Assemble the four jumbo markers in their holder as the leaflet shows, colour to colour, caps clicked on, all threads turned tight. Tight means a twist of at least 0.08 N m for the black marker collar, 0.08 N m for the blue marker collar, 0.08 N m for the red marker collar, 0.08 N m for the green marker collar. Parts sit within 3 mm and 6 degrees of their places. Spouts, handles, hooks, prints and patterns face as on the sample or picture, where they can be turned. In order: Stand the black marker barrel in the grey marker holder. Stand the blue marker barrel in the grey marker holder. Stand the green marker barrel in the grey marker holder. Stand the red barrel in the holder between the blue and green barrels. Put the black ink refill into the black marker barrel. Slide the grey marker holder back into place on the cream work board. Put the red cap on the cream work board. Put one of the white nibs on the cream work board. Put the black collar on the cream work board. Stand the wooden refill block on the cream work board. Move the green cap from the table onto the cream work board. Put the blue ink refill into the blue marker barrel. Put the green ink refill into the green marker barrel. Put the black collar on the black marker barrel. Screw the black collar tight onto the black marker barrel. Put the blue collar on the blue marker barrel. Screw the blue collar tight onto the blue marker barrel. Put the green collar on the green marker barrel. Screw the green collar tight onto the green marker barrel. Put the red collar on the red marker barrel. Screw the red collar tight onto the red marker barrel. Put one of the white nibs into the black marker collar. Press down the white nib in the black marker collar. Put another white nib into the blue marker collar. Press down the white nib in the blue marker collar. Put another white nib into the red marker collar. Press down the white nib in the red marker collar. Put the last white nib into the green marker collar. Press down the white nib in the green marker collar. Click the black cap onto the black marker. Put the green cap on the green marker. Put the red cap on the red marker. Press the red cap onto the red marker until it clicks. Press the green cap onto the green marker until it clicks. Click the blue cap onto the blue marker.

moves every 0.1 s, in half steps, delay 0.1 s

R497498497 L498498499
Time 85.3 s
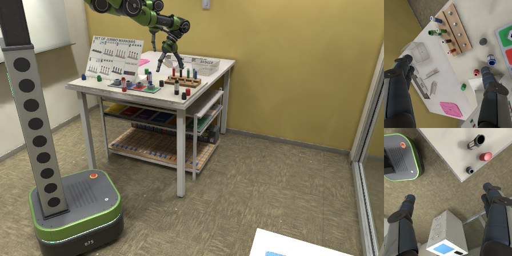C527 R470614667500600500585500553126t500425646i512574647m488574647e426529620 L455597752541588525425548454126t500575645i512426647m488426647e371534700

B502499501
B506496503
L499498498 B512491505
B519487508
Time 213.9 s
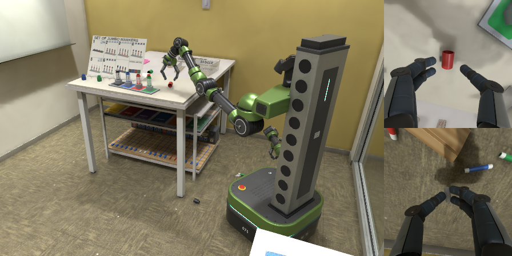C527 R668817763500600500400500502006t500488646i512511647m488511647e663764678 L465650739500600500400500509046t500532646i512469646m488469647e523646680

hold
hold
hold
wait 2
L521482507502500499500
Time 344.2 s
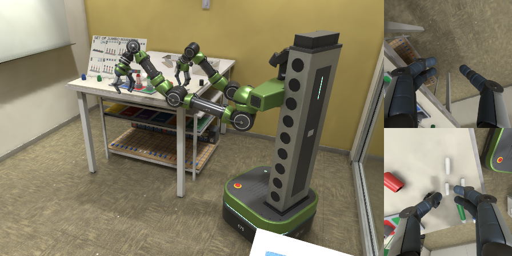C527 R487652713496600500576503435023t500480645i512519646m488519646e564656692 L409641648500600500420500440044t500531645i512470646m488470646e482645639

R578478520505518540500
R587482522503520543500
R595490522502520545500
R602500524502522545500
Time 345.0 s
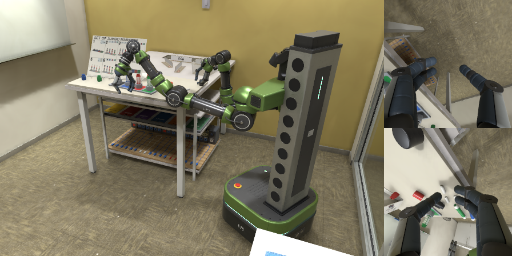C527 R514650720451586510549537421024t500479645i512520647m488520646e570691696 L409641648500600500420500440044t500531645i512470646m488470646e482645639

R610596524496522522500
R600610522495520514500
R587620522495518504500
R576628521493516496500
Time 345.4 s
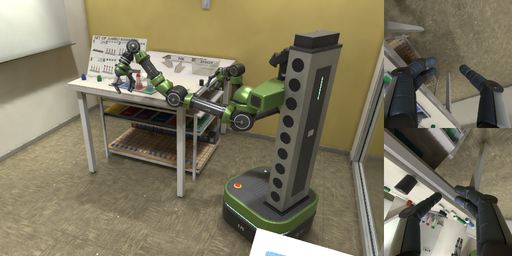C527 R532663724439578515533542415024t500479645i512520647m488520646e581713698 L409641648500600500420500440044t500531645i512470646m488470646e482645639

R568632521491514490500
R562636520492514486500
R555638520493512481500
R551638519492512477500
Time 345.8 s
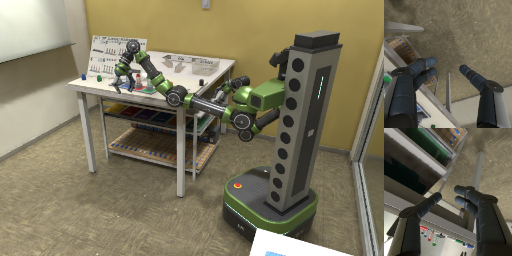C527 R543685727443580517526537411024t500479645i512520647m488520646e596731697 L409641648500600500420500440044t500531645i512470646m488470646e482645639

R548638518491510475500
R547638518489510474500
R547640518489510474500
R547640518488510472500
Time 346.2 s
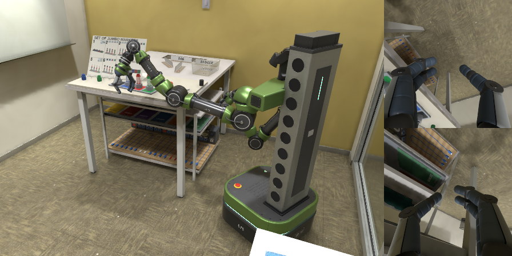C527 R552708730455588516525529408024t500479645i512520647m488520646e613744694 L409641648500600500420500440044t500531645i512470646m488470646e482645639

R548640516491510474500
R548640516491510474500
R548640516491510474500
R550638515489510474500
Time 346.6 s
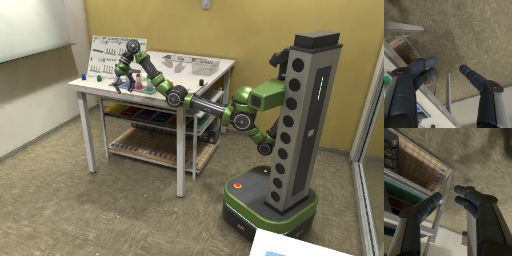C527 R559732733469594512523520405024t500479645i512520647m488520646e629751690 L409641648500600500420500440044t500531645i512470646m488470646e482645639

R552638515489510476500
R551638513489510476500
R553638512490512478500
R555638512490512478500
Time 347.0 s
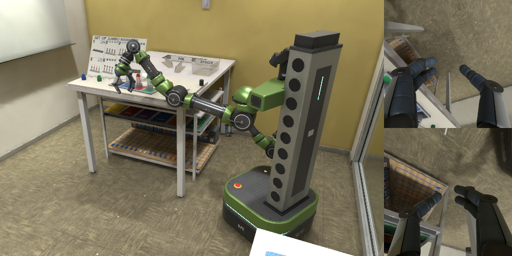C527 R568755735484598507520510403024t500479645i512520647m488520646e642755685 L409641648500600500420500440044t500531645i512470646m488470646e482645639

R556638514491514482500
R558638513491514482500
R558638513491516484500
R558636513492516486500
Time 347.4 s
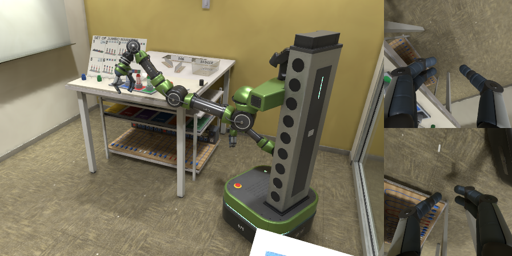C527 R577778737496600502514502401024t500479645i512520647m488520646e652756681 L409641648500600500420500440044t500531645i512470646m488470646e482645639

R556636516495516489500
R557636518495518491500
R555638520498520492500
R554638523498522494500
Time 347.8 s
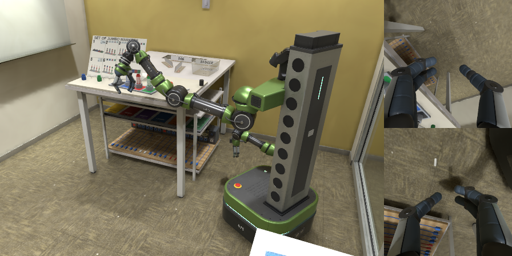C527 R586801739503600497504497400024t500479645i512520647m488520646e658756678 L409641648500600500420500440044t500531645i512470646m488470646e482645639

R551638526499524498500
R546636533502526501500
R540632539504528505500
R533622545506528507500
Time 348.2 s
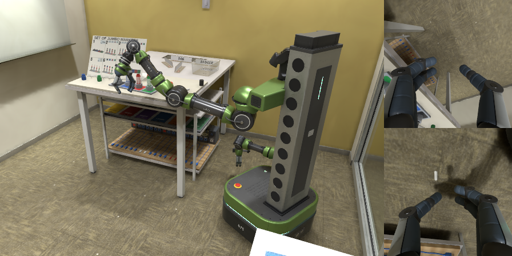C527 R595824744505600496491496401024t500479645i512520647m488520646e659756677 L409641648500600500420500440044t500531645i512470646m488470646e482645639

R524602543508524508500
R516580537508518506500
R508548523505512505500
R503522512503506503500
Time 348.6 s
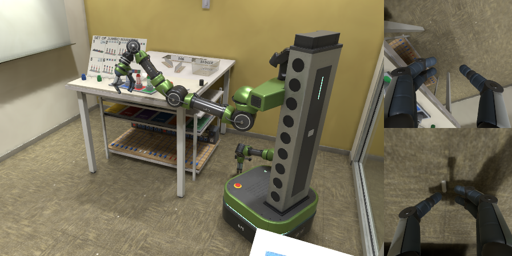C527 R599842750501600499477499403024t500479645i512520647m488520646e655756680 L409641648500600500420500440044t500531645i512470646m488470646e482645639

hold
R501500502
hold
hold
hold
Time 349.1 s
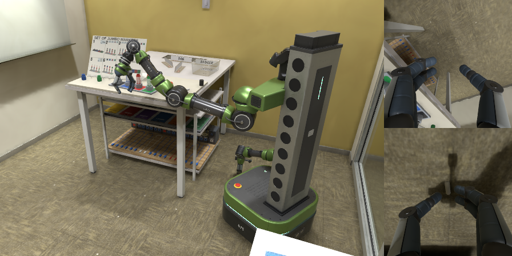C527 R600845752500600500474500403024t500479645i512520647m488520646e654756681 L409641648500600500420500440044t500531645i512470646m488470646e482645639

hold
R498500501
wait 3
R499518498
R501536498
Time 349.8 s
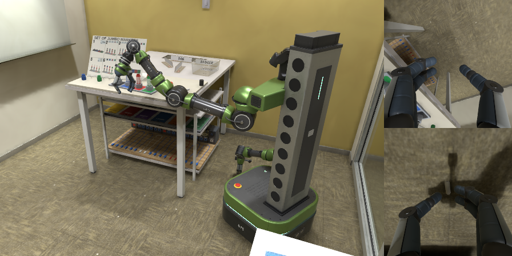C527 R600845752500600500474500403024t500479645i512520647m488520646e654756681 L409641648500600500420500440044t500531645i512470646m488470646e482645639

R501548498
R501546498
R502532499
hold
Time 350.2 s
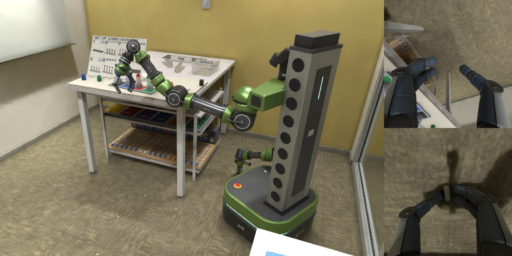C527 R600852752500600500474500403024t500479645i512520647m488520646e652756683 L409641648500600500420500440044t500531645i512470646m488470646e482645639

hold
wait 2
Rt500505500i500495500m500495500
hold
hold
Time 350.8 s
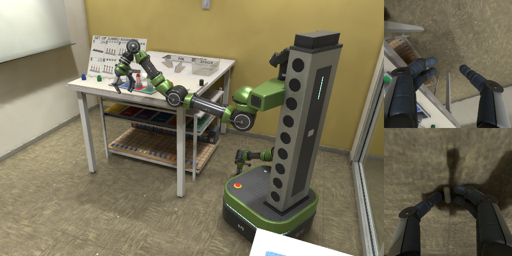C527 R600853752500600500474500403023t500480645i512520647m488520646e651756684 L409641648500600500420500440044t500531645i512470646m488470646e482645639

Rt500505500i500495500m500495500
Rt500505500i500495500m500495500
Ri500495500m500495500
Rt500505500i500495500m500495500
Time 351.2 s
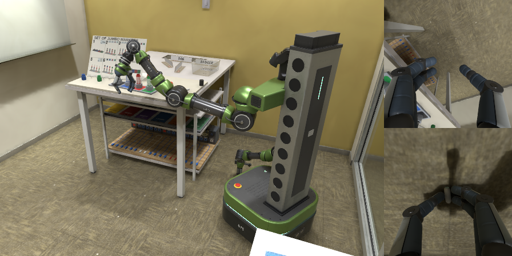C527 R600853752500600500474500403011t500486645i512514647m488514647e651756684 L409641648500600500420500440044t500531645i512470646m488470646e482645639

Rt500501500i500499500m500499500
Rt500504498i500497498m500497498
Rt500505497i500496498m500496498
R500492500t500507497i500495498m500495498
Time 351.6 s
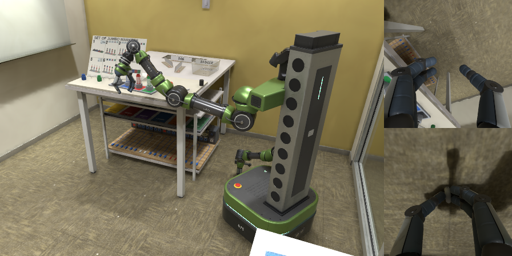C527 R600853752500600500474500403008t500487646i512512647m488512647e651756684 L409641648500600500420500440044t500531645i512470646m488470646e482645639

R500474500t500506498
R497450503
R492428510503502503500i500495498m500495498
R487408520506504507500
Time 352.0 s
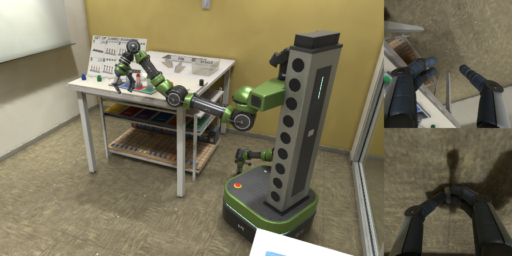C527 R600850752500600500474500403007t500488645i512512647m488512647e652756683 L409641648500600500420500440044t500531645i512470646m488470646e482645639

R479390531508508508500
R473376538509510512500
R470366541510512514500
R472362543510512514500
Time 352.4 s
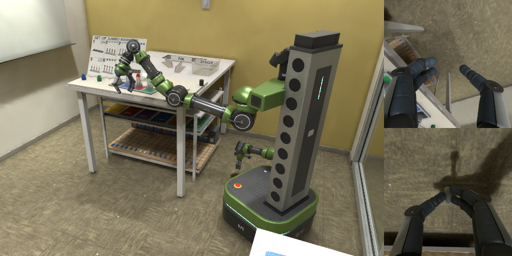C527 R597834756496600504471503404007t500488645i512512647m488512647e655756680 L409641648500600500420500440044t500531645i512470646m488470646e482645639

R472358541510512514500
R474358540512510513500
R473356538512510515500
R475356536512508515500
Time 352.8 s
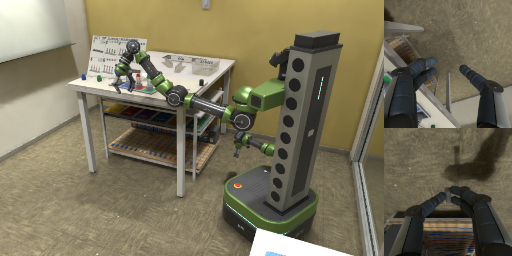C527 R592811763488599511464506407007t500488645i512512647m488512647e654756681 L409641648500600500420500440044t500531645i512470646m488470646e482645639

R474354534512508515500
R476354532512506513500
R477354529512506513500
R476354527512504513500
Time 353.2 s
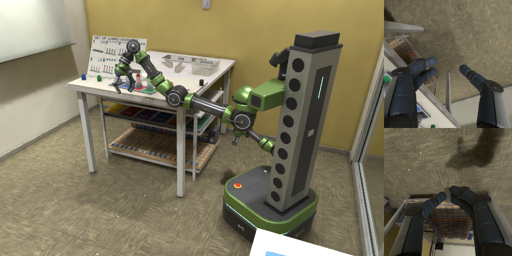C527 R588787769481596519459510409007t500488645i512512647m488512647e651756684 L409641648500600500420500440044t500531645i512470646m488470646e482645639

R476354525512502515500
R477354523512500515500
R476352519512500515500
R476352517514498513500
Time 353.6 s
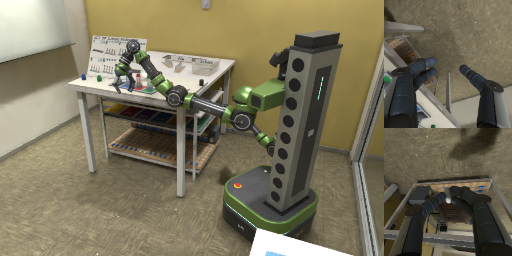C527 R583763774474593526457513411007t500488645i512512647m488512647e644754691 L409641648500600500420500440044t500531645i512470646m488470646e482645639

R473352514514496513500
R470352510513494511500
R467352509513492511500
R464354506513488511500
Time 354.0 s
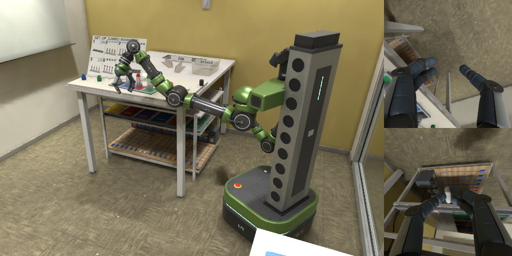C527 R579738777467589533457517411007t500488645i512512647m488512647e635751699 L409641648500600500420500440044t500531645i512470646m488470646e482645639

R461354502515486508500
R460354499515484508500
R456356498514484506500
R453358494514480505500
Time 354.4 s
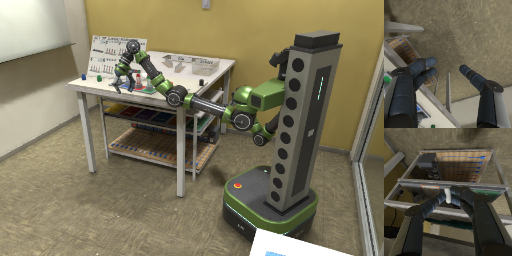C527 R572714778460584537463522410007t500488645i512512647m488512647e622743710 L409641648500600500420500440044t500531645i512470646m488470646e482645639

R447358490513478503500
R446360484513476501500
R441362481514476498500
R438364478513474496500
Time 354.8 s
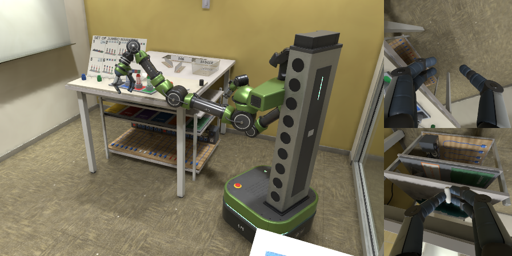C527 R563691777454580538473528408007t500488645i512512647m488512647e608731719 L409641648500600500420500440044t500531645i512470646m488470646e482645639

R435366474513472494500
R433368469511470493500
R430372463510468491500
R426374456509466489500
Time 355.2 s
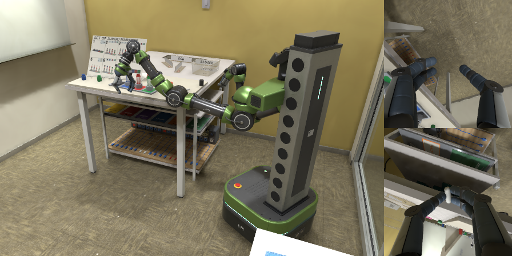C527 R552669773452580536489535407007t500488645i512512647m488512647e594714724 L409641648500600500420500440044t500531645i512470646m488470646e482645639

R420380451509464487500
R417386446508462483500
R413392441505460480500
R407404434504460478500
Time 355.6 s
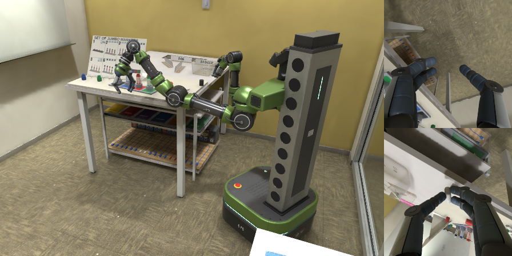C527 R539649765451582530510540409007t500488645i512512647m488512647e582695724 L409641648500600500420500440044t500531645i512470646m488470646e482645639

R404418429501458475500
R401438426501458473500
R400456424498460471500
R398480422495462468500
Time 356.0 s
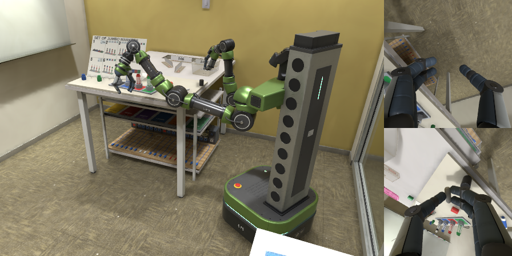C527 R523636754458589521537537415007t500488645i512512647m488512647e573675718 L409641648500600500420500440044t500531645i512470646m488470646e482645639

R396504423493464467500
R398530422492466465500
R398554424492468463500
R405572427490472463500
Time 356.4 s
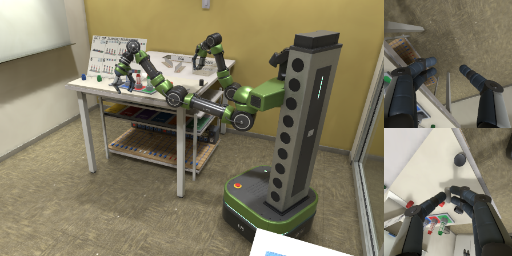C527 R506635742473596510560525424007t500488645i512512647m488512647e569662710 L409641648500600500420500440044t500531645i512470646m488470646e482645639

R413586433490476465500
R430590442492482471500
R446584453494486477500
R466564468496492485500
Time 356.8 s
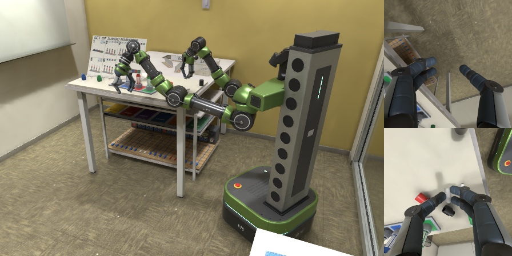C527 R491647731493600502574507433007t500488645i512512647m488512647e567654702 L409641648500600500420500440044t500531645i512470646m488470646e482645639

R483538482
hold
hold
hold
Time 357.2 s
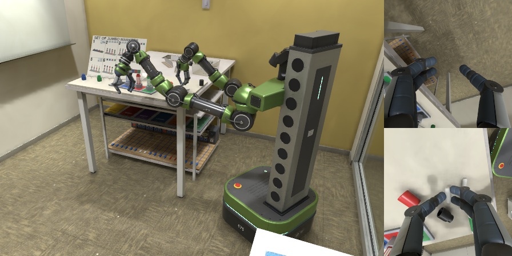C527 R486656727500600500576500435007t500488645i512512647m488512647e566653699 L409641648500600500420500440044t500531645i512470646m488470646e482645639

hold
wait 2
R504496501
R506496500
hold
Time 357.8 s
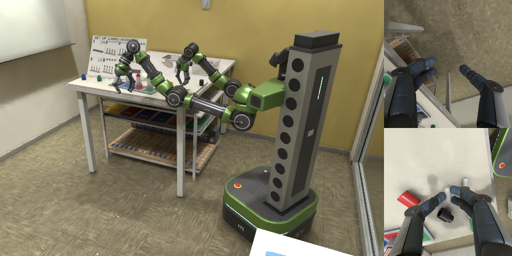C527 R486656727500600500576500435007t500488645i512512647m488512647e566653699 L409641648500600500420500440044t500531645i512470646m488470646e482645639

hold
hold
R504514499
R504530499
R504540499
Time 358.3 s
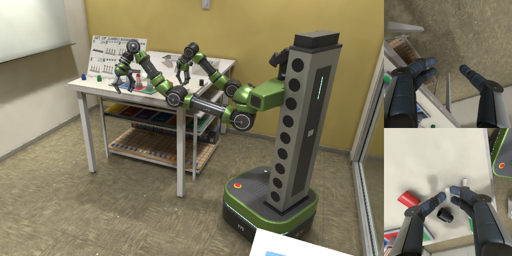C527 R487656727500600500576500435007t500488645i512512647m488512646e566654700 L409641648500600500420500440044t500531645i512470646m488470646e482645639

R502538499
R502524499
hold
hold
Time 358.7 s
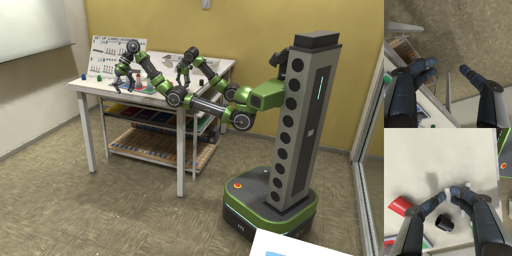C527 R487662727500600500576500435007t500488645i512512647m488512646e566660700 L409641648500600500420500440044t500531645i512470646m488470646e482645639

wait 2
Rt500502499i500497499m500497499
Rt500499500i500499500m500500501
Rt500498500i500502500m500502500
Rt500497500i500503500m500503500
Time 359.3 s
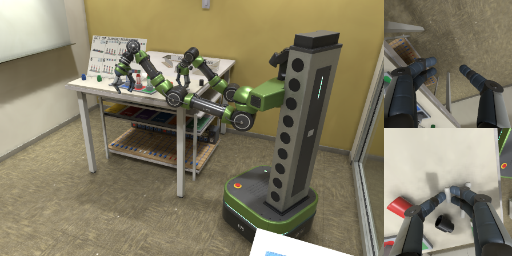C527 R487662727500600500576500435007t500488645i512512646m488512647e566661700 L409641648500600500420500440044t500531645i512470646m488470646e482645639

Rt500497500i500505500m500505500
Rt500494500i500506500m500506500
R504500501t500493500i500507500m500507500
Rt500493500i500506500m500506500
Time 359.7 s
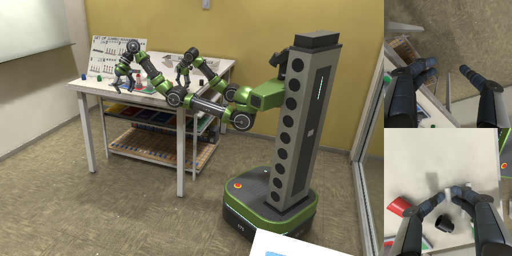C527 R487662727500600500576500435013t500485645i512515646m488515646e566661700 L409641648500600500420500440044t500531645i512470646m488470646e482645639

Rt500495501i500505501m500505501
hold
Rt500499500i500501500m500501500
Rt500504499i500497499m500497499
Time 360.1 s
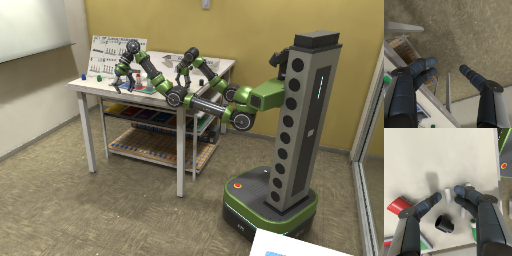C527 R487662727500600500576500435024t500479645i512520646m488520646e566661700 L409641648500600500420500440044t500531645i512470646m488470646e482645639

R502496499t500505498i500496499m500496499
R502488499
R502474499t500503499
R502460499t500502500i500498500m500498500
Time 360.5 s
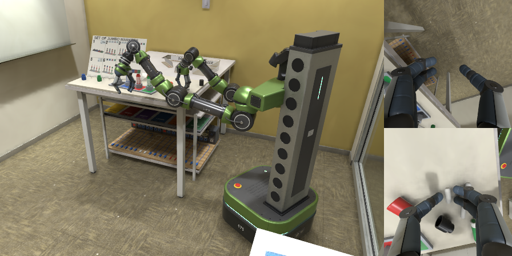C527 R487662727500600500576500435018t500483644i512517646m488517646e566660700 L409641648500600500420500440044t500531645i512470646m488470646e482645639

R504452499t500496502i500502501m500502501
R504454499t500497502
R504464499
hold
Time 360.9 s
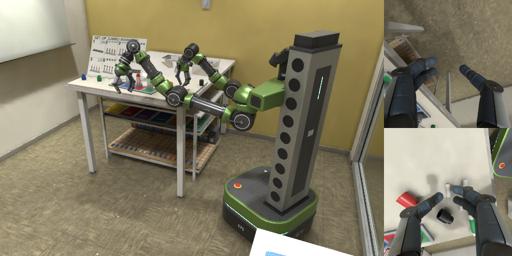C527 R487656727500600500576500435019t500481645i512517646m488517646e566653700 L409641648500600500420500440044t500531645i512470646m488470646e482645639

hold
hold
hold
B497501500
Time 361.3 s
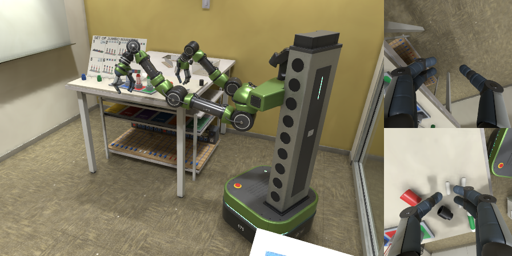C527 R487653727500600500576500435021t500481645i512518646m488518646e566651699 L409641648500600500420500440044t500531645i512470646m488470646e482645639

B488506500
B476512500
B464518500
L504496493 B454522501
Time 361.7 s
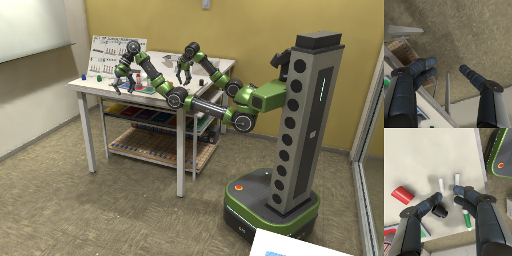C527 R488653720500600500576500435021t500480645i512518646m488518646e567651694 L410641641500600500420500440044t500531645i512470646m488470646e483645634

B448526501
B444528501
B444528500
B447526500
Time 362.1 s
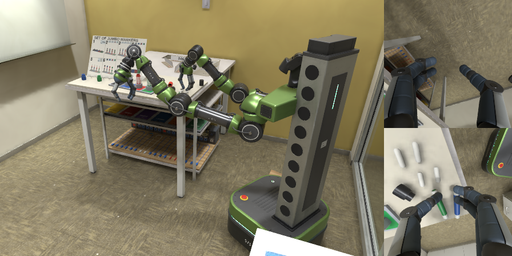C527 R493653694500600500576500436021t500481645i512518646m488518646e572651671 L415641615500600500420500440044t500531645i512470646m488470646e488645610

B452523501
B460519501
B471515500
B483509500
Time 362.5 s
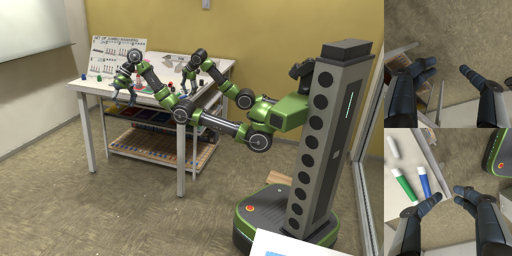C527 R497653673500600500577500436021t500481645i512518646m488518646e577651648 L420641594500600500420500440044t500531645i512470646m488470646e493645587

hold
hold
hold
hold
